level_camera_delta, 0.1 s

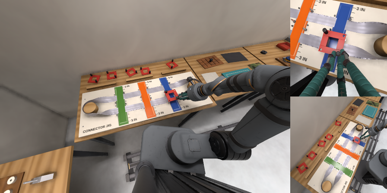R 255 613 366, -28 90 34, 34 -24 91, 19. Base. Camera 667, 0 86 52, 100 0 0

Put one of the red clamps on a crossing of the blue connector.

R504506496501502501481 B500500500
